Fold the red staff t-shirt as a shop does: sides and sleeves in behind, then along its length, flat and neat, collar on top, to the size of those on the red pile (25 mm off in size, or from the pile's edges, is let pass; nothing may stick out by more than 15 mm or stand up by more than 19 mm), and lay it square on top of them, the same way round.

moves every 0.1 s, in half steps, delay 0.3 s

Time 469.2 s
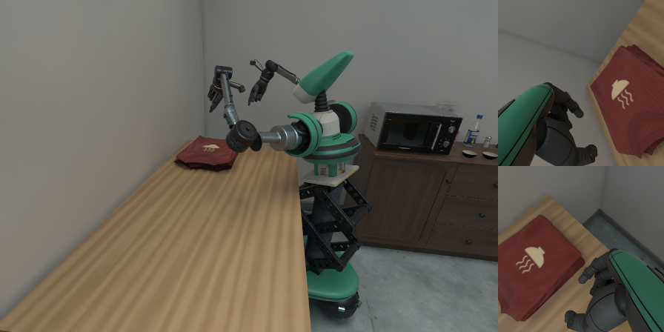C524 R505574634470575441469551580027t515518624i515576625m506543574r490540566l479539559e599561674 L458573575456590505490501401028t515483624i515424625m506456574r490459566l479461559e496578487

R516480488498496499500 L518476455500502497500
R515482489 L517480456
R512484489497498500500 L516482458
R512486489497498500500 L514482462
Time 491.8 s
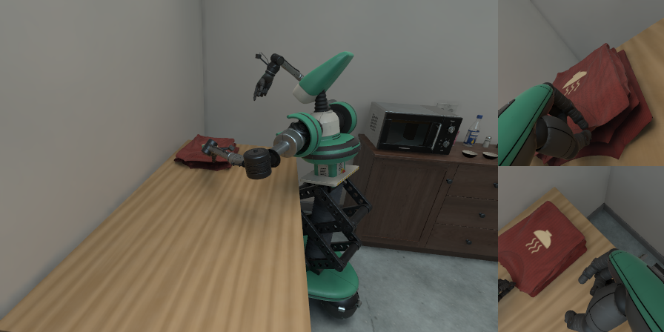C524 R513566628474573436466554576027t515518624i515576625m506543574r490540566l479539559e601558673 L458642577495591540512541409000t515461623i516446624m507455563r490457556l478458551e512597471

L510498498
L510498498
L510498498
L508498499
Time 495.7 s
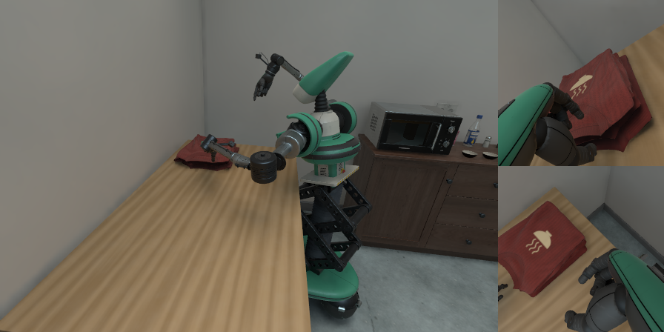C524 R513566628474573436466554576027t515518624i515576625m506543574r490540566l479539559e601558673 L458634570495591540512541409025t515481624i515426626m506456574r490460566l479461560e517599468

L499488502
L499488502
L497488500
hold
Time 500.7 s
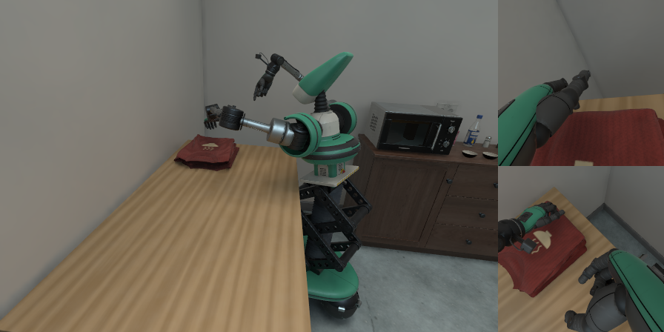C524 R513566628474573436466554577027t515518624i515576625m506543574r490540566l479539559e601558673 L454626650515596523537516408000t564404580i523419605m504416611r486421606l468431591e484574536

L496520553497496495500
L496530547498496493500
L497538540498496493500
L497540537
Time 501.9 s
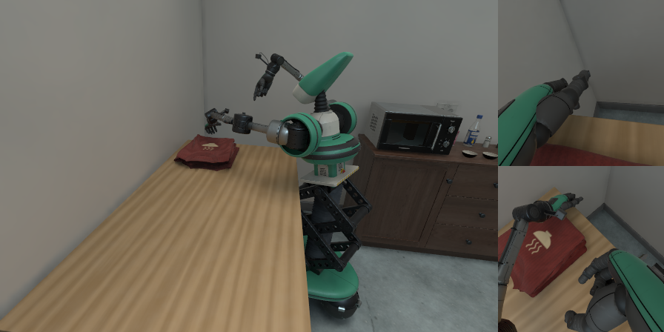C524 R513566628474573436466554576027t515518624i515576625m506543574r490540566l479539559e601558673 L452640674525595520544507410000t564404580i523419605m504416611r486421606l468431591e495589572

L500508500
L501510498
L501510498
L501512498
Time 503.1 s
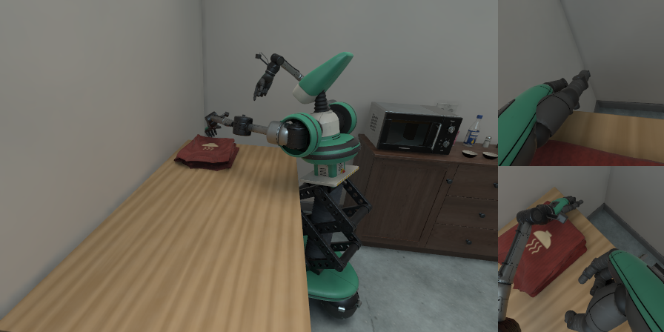C524 R513566628474573436466554576027t515518624i515576625m506543574r490540566l479539559e601558673 L452646674525595520544507410000t564404580i523419605m504416611r486421606l468431591e496592573

L501512498
L498510499500498500500
L500510500
L500512500
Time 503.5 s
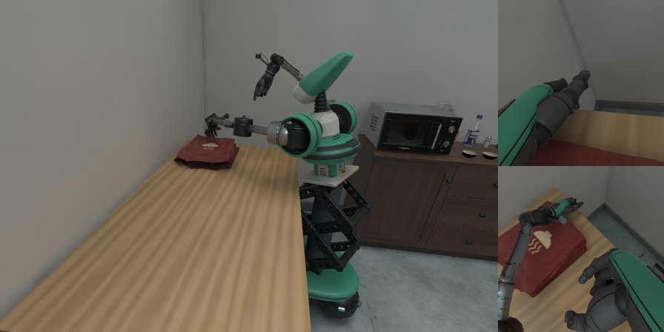C524 R513566628474573436466554576027t515518624i515576625m506543574r490540566l479539559e601558673 L452648674525595520544507410000t564404580i523419605m504416611r486421606l468431591e496594573

L500512497
L500512497
L500510494
L501508493
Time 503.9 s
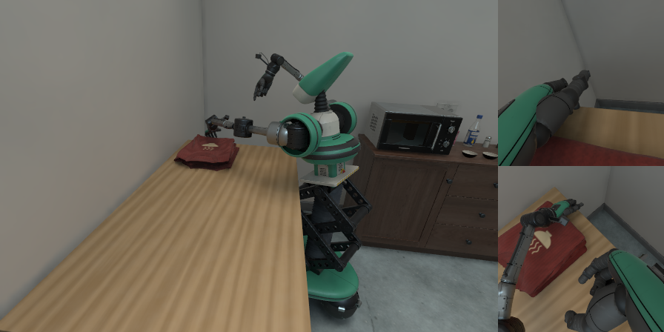C524 R513566628474573436466554576027t515518624i515576625m506543574r490540566l479539559e601558673 L452651674525595520544507411000t564404580i523419605m504416611r486421606l468431591e497595574

L501504490
L502502489e486490485
L501500487
L502500486
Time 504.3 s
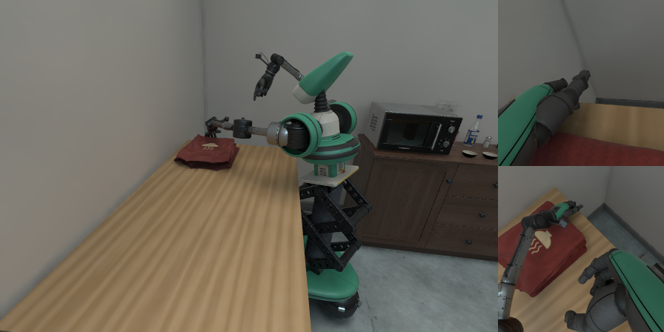C524 R513566628474573436466554576027t515518624i515576625m506543574r490540566l479539559e601558673 L452653673525595520544507411000t564404580i523419605m504416611r486421606l468431591e496596572

L502500486
L499498502
hold
hold
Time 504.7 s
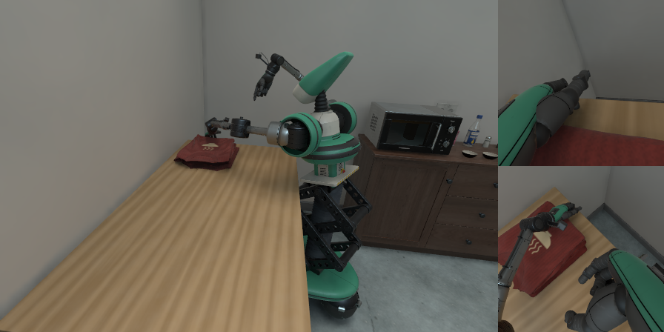C524 R513566628474573436466554576027t515518624i515576625m506543574r490540566l479539559e601558673 L452653670524595520544507411000t564404580i523419605m504416611r486421606l469430591e493594568

L500500500
hold
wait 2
L501500498
L502500494
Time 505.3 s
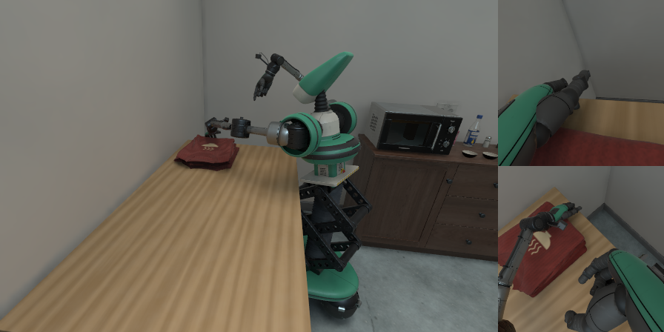C524 R513566628474573436466554576027t515518624i515576625m506543574r490540566l479539559e601558673 L452653671525595520544507411000t564404580i523419605m504416611r486421606l469431591e493594569

L502500491
L504500493
L502500494498500499500
L502500494
L502500491
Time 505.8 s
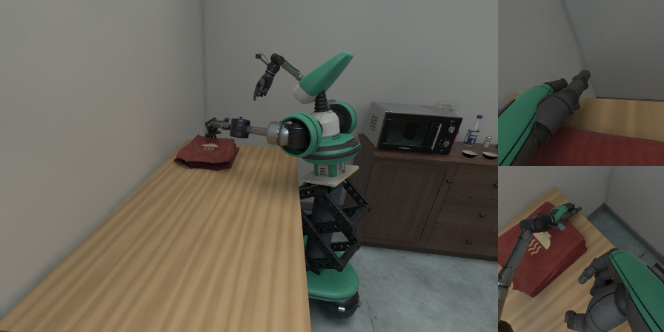C524 R513566628474573436466554576027t515518624i515576625m506543574r490540566l479539559e601558673 L452654670524595520544507411000t564404580i523419605m504416611r486421606l469431591e492594567

L502500491l499502500
L502500491
L504500493
L504500493l499502500
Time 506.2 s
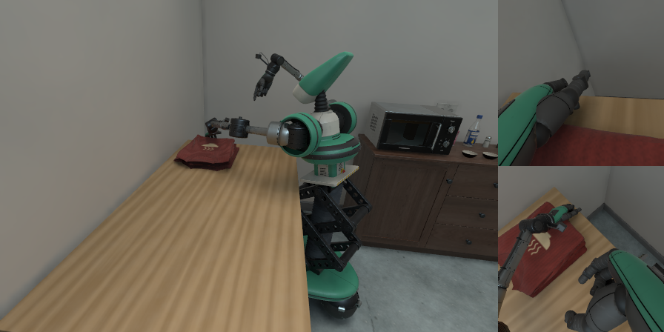C524 R513566628474573436466555576027t515518624i515576625m506543574r490540566l479539559e601558673 L453654669525595519544507410000t564404580i523419605m504416611r486421606l469430591e492593566

L501500493
L501500493l500502499
L502500491l500502499
L502500491
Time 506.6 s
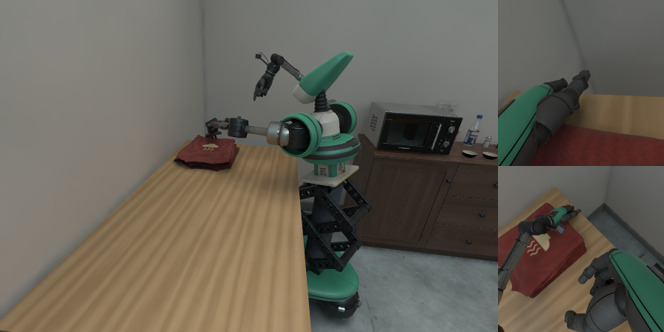C524 R513566628474573436466554576027t515518624i515576625m506543574r490540566l479539559e601558673 L454653668525595519544507410000t564404580i523419605m504416611r486421606l468431591e490592564

L502500494
L501500496
hold
hold
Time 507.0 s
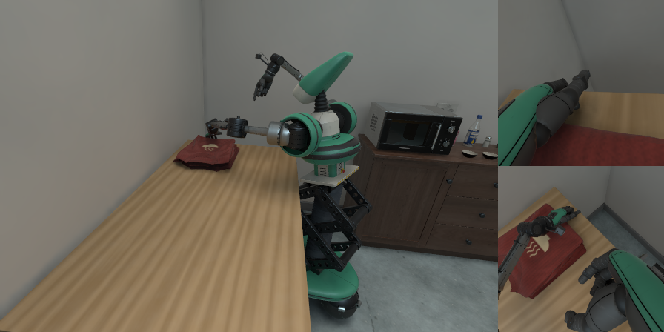C524 R513566628474573436466554576027t515518624i515576625m506543574r490540566l479539559e601558673 L454654666525595519544507410000t564404580i523419605m504416611r486421606l468431591e489592562

hold
L501498498l499502500
L504498495
L505500494
L505500494l500501501
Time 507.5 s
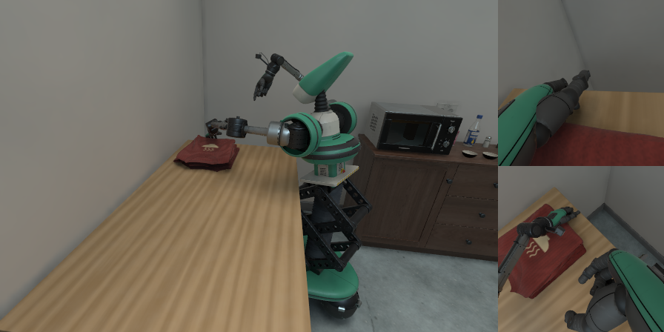C524 R513566628474573436466554576027t515518624i515576625m506543574r490540566l479539559e601558673 L454654666525595519544507410000t564404580i523419605m504416611r486421606l468432591e489592561

L505500494500498500500
L504500493
L505502494
L505500494
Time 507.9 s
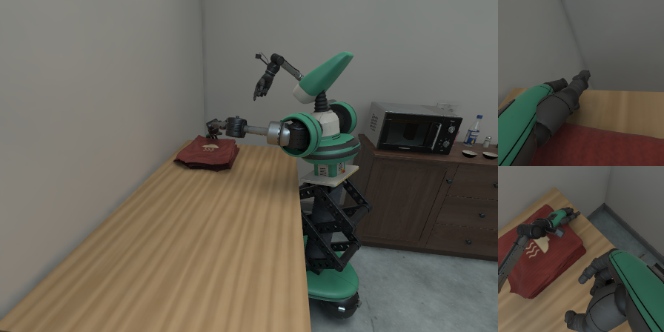C524 R513566628474573436466554576027t515518624i515576625m506543574r490540566l479539559e601558673 L455653665525595519544507410000t564404580i523419605m504416611r486421606l468432591e488591560

L507500492l500502499
L505500494
L504500495l500501499
L503500497
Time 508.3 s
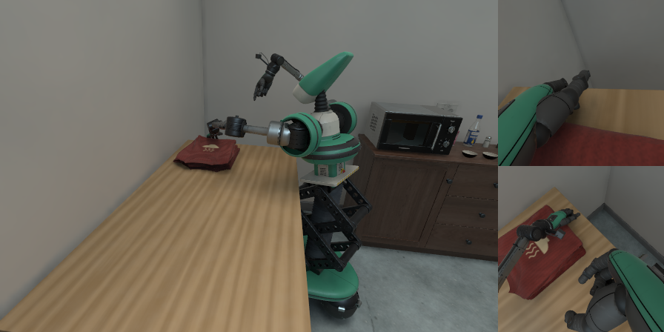C524 R513566628474573436466554576027t515518624i515576625m506543574r490540566l479539559e601558673 L456653664524595519544507410000t564404580i523419605m504416611r486421606l468432592e488590558

hold
hold
L499500504l499501500
L498500511
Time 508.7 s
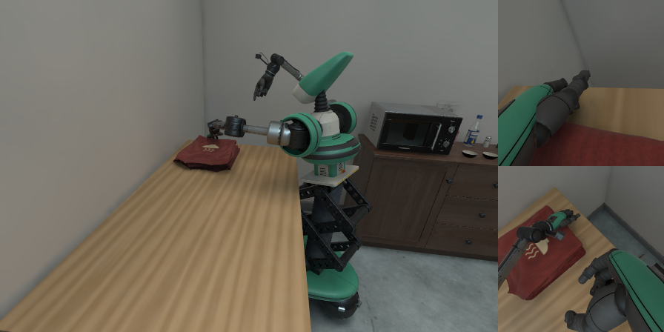C524 R513566628474573436466554576027t515518624i515576625m506543574r490540566l479539559e601558673 L457653663525595519544507411000t564404580i523419605m504416611r486421606l469432591e487589557

L497498519503500500500
L496494523
L497490524l500499500
L500484521
L500470516
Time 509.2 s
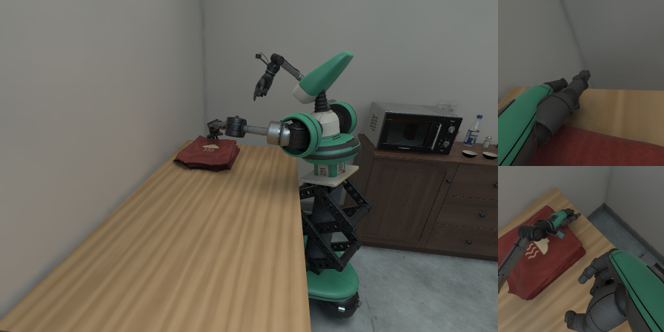C524 R513566628474573436466554576027t515518624i515576625m506543574r490540566l479539559e601558673 L456654665525595520544507411000t564404580i523419605m504416611r486421606l468433591e488591559

L498458509
L497450503e500470503
L497444500
L495440496500500506500
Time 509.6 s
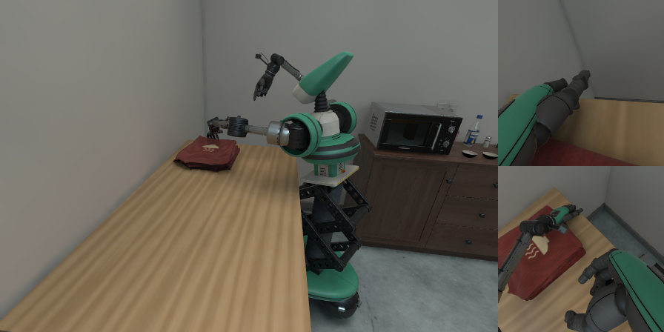C524 R513566628474573436466554576027t515518624i515576625m506543574r490540566l479539559e601558673 L456650670525595520544508411000t564404580i523419605m504416611r486421606l468432591e490591564

L494442489504502511500
L489452485505504515500
L485466481507506514500
L480480477505506512500
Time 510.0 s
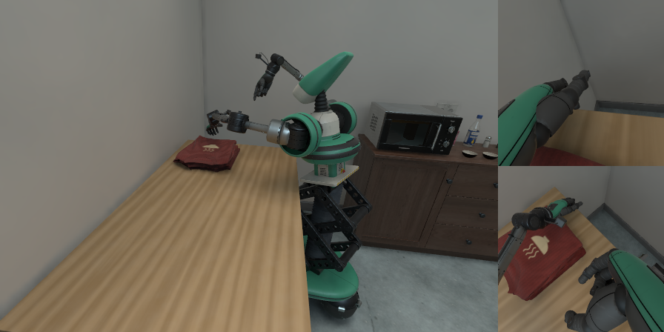C524 R513566628474573436466554576027t515518624i515576625m506543574r490540566l479539559e601558673 L455640670524595521544508411000t564404580i523419605m504416611r486421606l468432591e490585563

L477488472506506511500
L472494468508506512500
L468496464509508514500
L465496461509508514500e486508461
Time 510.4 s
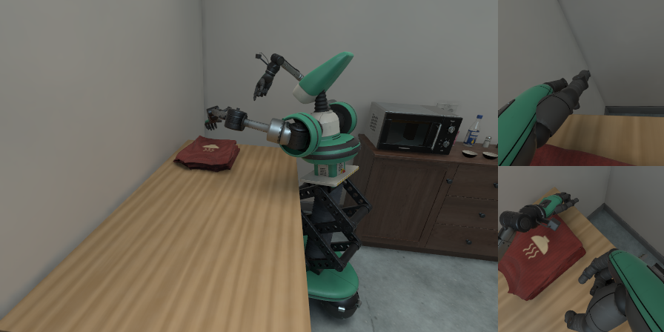C524 R513566628474573436465554576027t515518624i515576625m506543574r490540566l479539559e601558673 L452632666515596524540516410000t564404580i523419605m504416611r486421606l468432591e487581556

L462496459508508512500e490512457
L463498457509508511500e489514461
L463500457511508512500
L465500458511506512500
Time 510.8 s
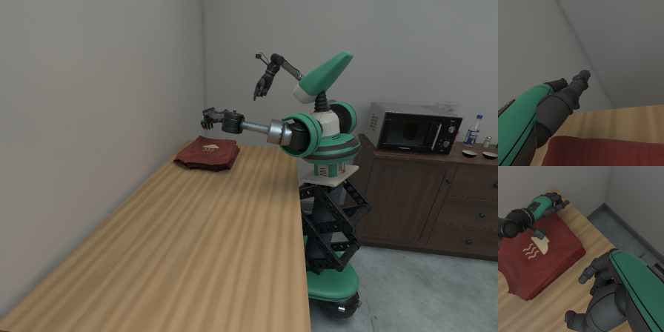C524 R513566628474573436466554576027t515518624i515576625m506543574r490540566l479539559e601558673 L445631659507596529533525409000t564404580i523419605m504416611r486421606l468432591e484582548

L468500461509506511500
L469504462509506511500
L470510461511504512500
L470516461511504512500
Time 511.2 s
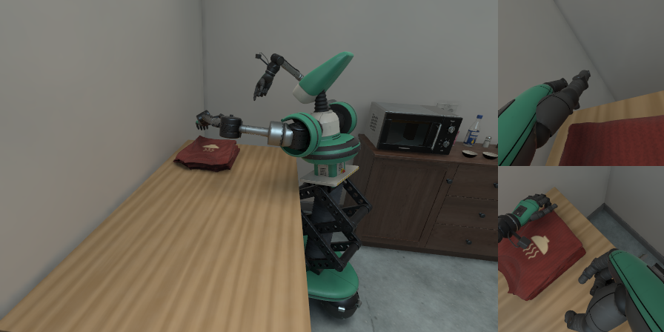C524 R513566628474573436466554576027t515518624i515576625m506543574r490540566l479539559e601558673 L437631651500594535526533409000t564404580i523419605m504416611r486421606l468432591e482585539

L473516464509504511500
L483512477506502505500
hold
hold
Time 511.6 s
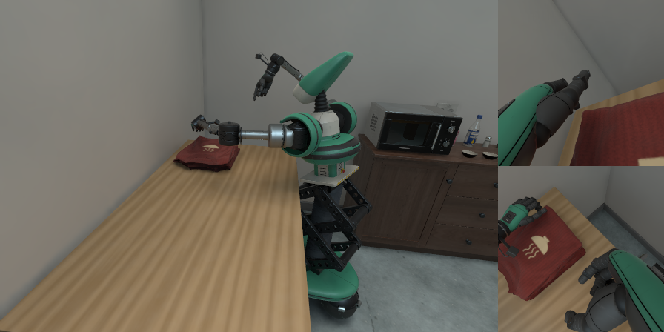C524 R513566628474573436466554576027t515518624i515576625m506543574r490540566l479539559e601558673 L430633643493591541520542411000t564404580i523419605m504416611r486421606l468432591e482591532

hold
hold
hold
Li500498502
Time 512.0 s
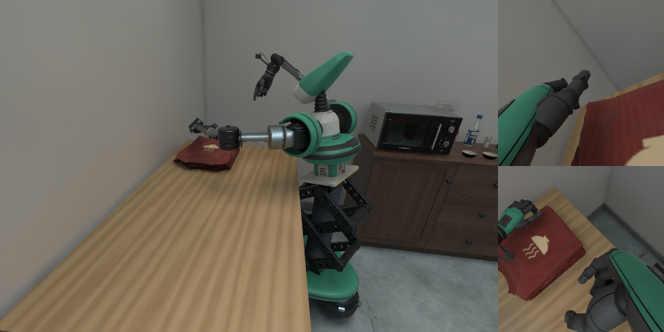C524 R513566628474573436466554576027t515518624i515576625m506543574r490540566l479539559e601558673 L428634640492590543518544412000t564404580i523419605m504416611r486421606l468432591e482594530

Lt498498498i501483507m500490505r500497502l500499501
Lt495495497i502460506m500468509r499480508l499491505
Lt496495496i503451498m500449503r498457506l497473509
Lt495495497i503460490m500448490r497444493l494457501
Lt495496498i502479488m500465485r497455484l494457489
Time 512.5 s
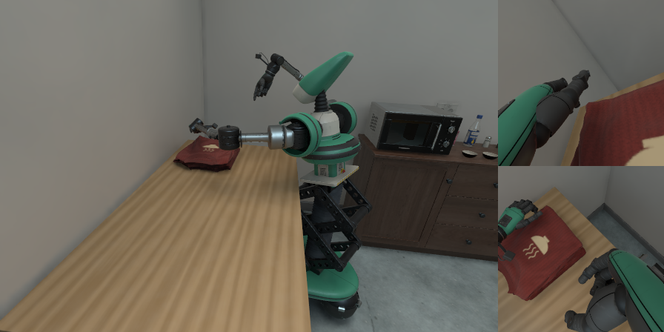C524 R513566628474573436466554576027t515518624i515576625m506543574r490540566l479539559e601558673 L428634640492590543518544412000t563403579i523410610m504411614r486420607l468431591e482594530

Li501491492m500481486r498477486l496476490
Li500493493r499492492l498490492
Lt498499500i500495495m500496496r500497497l499496496
L500504500502502501500
